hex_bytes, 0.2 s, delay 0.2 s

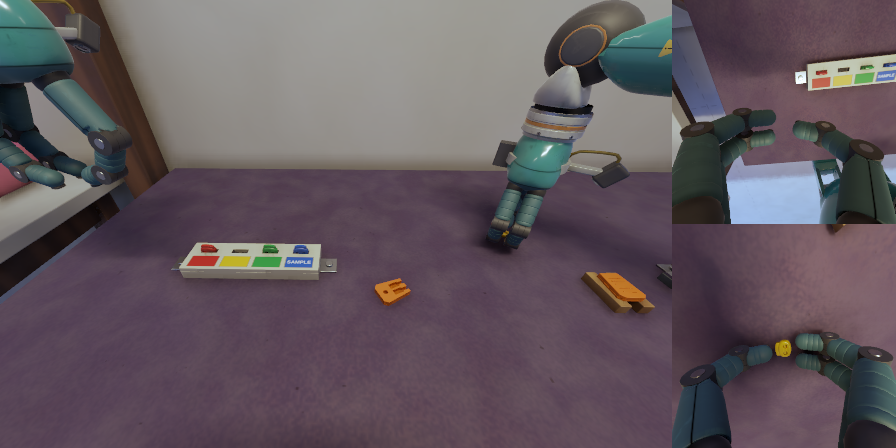R 253 242 307, -1 100 -3, -57 -3 -82, 23, tips 0 -21 130, 12 19 131, -12 19 131. L -239 112 220, 0 100 -1, 98 0 -18, 16, tips 0 17 130, 12 -16 130, -12 -16 130. Base. Head 0 36. Camera 244, 0 59 81, 100 0 0

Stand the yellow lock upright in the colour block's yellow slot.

7FA8127E47FD7E1B83D1E800800800800800800800800800800800800800800800DEC800800800800800800800800800800800800800800
